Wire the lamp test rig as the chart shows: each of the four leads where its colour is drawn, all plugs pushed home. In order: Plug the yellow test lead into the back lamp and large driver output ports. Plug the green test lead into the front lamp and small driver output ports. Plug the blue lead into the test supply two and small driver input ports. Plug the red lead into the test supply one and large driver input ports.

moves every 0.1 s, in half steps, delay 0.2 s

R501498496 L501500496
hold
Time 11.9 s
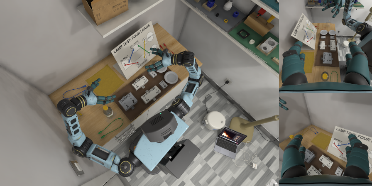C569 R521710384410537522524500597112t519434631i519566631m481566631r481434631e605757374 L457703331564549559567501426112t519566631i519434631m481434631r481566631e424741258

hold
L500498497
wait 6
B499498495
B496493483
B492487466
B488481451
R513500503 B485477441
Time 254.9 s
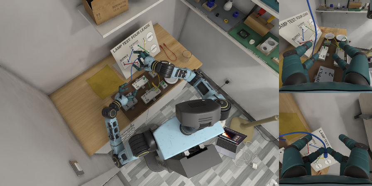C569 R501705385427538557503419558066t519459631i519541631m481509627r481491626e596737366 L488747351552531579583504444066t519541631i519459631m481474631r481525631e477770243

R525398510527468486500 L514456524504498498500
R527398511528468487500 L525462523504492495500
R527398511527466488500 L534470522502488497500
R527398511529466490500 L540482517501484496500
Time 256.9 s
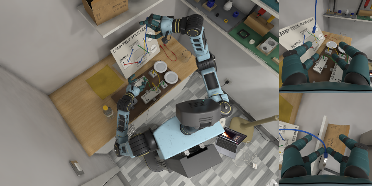C569 R512649391411534530465406502066t519459631i519541631m481509627r481491626e598697371 L504738363539529587591500459066t519541631i519459631m481474631r481525631e478773257

hold
hold
hold
hold
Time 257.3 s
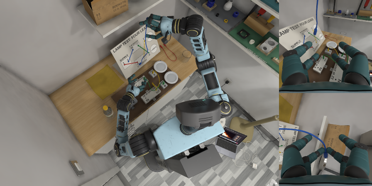C569 R512649391411534530465406502066t519459631i519541631m481509627r481491626e598697371 L504738363539529587591500459066t519541631i519459631m481474631r481525631e478772257

hold
hold
hold
hold
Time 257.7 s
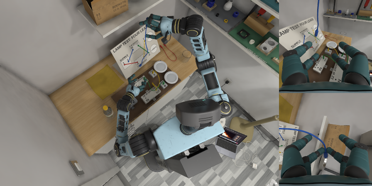C569 R512649391411534530465406502066t519459631i519541631m481509627r481491626e598697371 L504738363539529587591500459066t519541631i519459631m481474631r481525631e478772257

hold
hold
hold
hold
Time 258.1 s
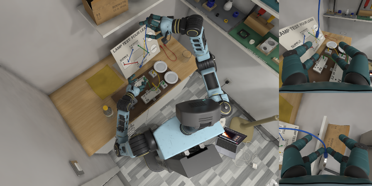C569 R512649391411534530465406502066t519459631i519541631m481509627r481491626e598697371 L504738363539529587591500459066t519541631i519459631m481474631r481525631e478772257

hold
hold
hold
hold
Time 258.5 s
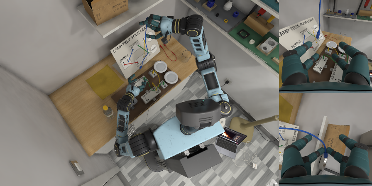C569 R512649391411534530465406502066t519459631i519541631m481509627r481491626e598697371 L504738363539529587591500459066t519541631i519459631m481474631r481525631e478772257

hold
hold
hold
hold
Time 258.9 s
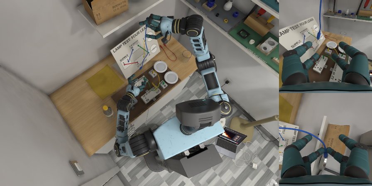C569 R512649391411534530465406502066t519459631i519541631m481509627r481491626e598697371 L504738363539529587591500459066t519541631i519459631m481474631r481525631e478772257

hold
hold
hold
hold
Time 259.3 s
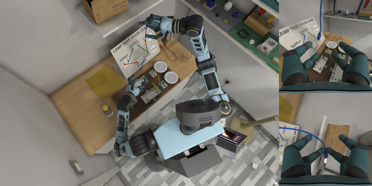C569 R512649391411534530465406502066t519459631i519541631m481509627r481491626e598697371 L504738363539529587591500459066t519541631i519459631m481474631r481525631e478772257

hold
hold
hold
hold
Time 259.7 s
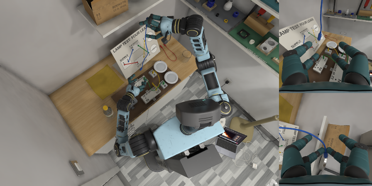C569 R512649391411534530465406502066t519459631i519541631m481509627r481491626e598697371 L504738363539529587591500459066t519541631i519459631m481474631r481525631e478772257

hold
hold
hold
hold
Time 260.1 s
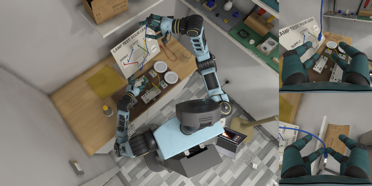C569 R512649391411534530465406502066t519459631i519541631m481509627r481491626e598697371 L504738363539529587591500459066t519541631i519459631m481474631r481525631e478772257

hold
hold
hold
hold
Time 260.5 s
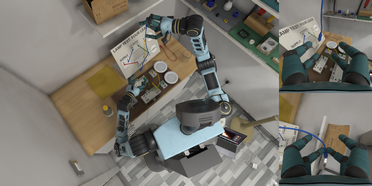C569 R512649391411534530465406502066t519459631i519541631m481509627r481491626e598697371 L504738363539529587591500459066t519541631i519459631m481474631r481525631e478772257

hold
hold
hold
hold
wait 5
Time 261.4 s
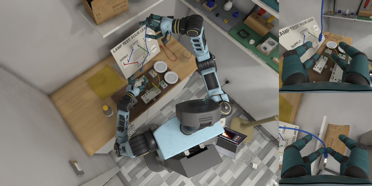C569 R512649391411534530465406502066t519459631i519541631m481509627r481491626e598697371 L504738363539529587591500459066t519541631i519459631m481474631r481525631e478772257

hold
hold
hold
hold
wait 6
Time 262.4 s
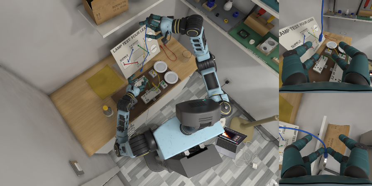C569 R512649391411534530465406502066t519459631i519541631m481509627r481491626e598697371 L504738363539529587591500459066t519541631i519459631m481474631r481525631e478772257

hold
hold
hold
hold
hold
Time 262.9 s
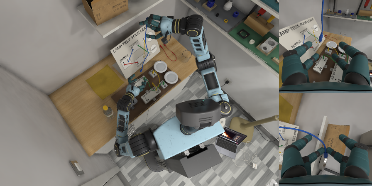C569 R512649391411534530465406502066t519459631i519541631m481509627r481491626e598697371 L504738363539529587591500459066t519541631i519459631m481474631r481525631e478772257

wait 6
L503498500
L503492502
L504484508500500503500
L505470519504500508500
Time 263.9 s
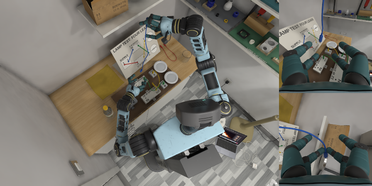C569 R512649391411534530465406502066t519459631i519541631m481509627r481491626e598697371 L504738364539529587591500459066t519541631i519459631m481474631r481525631e478772258

L508460532508500516500
L512460543510500523500
L517468552510500529500
L522482556509502525500
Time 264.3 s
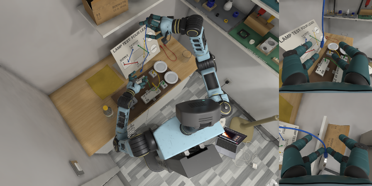C569 R512649391411534530465406502066t519459631i519541631m481509627r481491626e598697371 L504733368537529588591507459066t519541631i519459631m481474631r481525631e476771264

L523496554506502518500
L519504543
L513506528
L507504513
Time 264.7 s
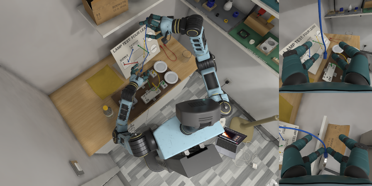C569 R512649391411534530465406503066t519459631i519541631m481509627r481491626e598697371 L508731378534530589589521459066t519541631i519459631m481474631r481525631e474768276

hold
hold
hold
L505504507
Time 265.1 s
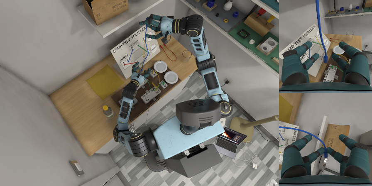C569 R512649391411534530465406502066t519459631i519541631m481509627r481491626e598697371 L509731381534530589589522459066t519541631i519459631m481474631r481525631e475768279

L507510513
L506508512
hold
hold
